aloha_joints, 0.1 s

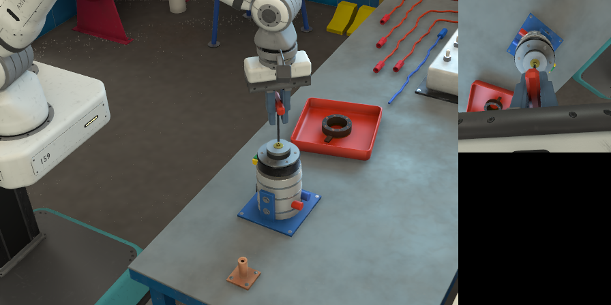R joints -9 36 76 0 68 -121, 675 99 226, -1 0 -100, -76 -64 1, 13. Torso joints 376. Camera 1184 -835 971, -44 66 -61, 86 51 -6
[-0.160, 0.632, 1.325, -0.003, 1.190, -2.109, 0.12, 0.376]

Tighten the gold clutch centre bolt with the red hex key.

[-0.162, 0.630, 1.330, -0.005, 1.187, -2.527, 0.00, 0.376]
